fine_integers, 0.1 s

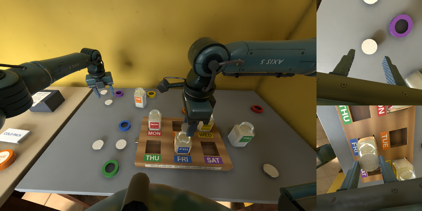R 330 -135 157, 0 -1 -100, 99 -16 0, 40. L 664 201 71, 13 3 -99, 21 -98 0, 60. Base. Head -8 41. Camera 113 -11 445, 75 -10 -66, -13 -99 0
33030,-13526,15713,23841,20361,-68,3993,66432,20071,7141,-31019,-3275,-2008,5983,0,0,0,-1341,7173

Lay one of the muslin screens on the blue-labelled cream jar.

32714,-12597,15293,23880,20379,-3,3583,67078,20481,6439,-30968,-3386,-2214,5983,-21,7,-1,-1338,7172
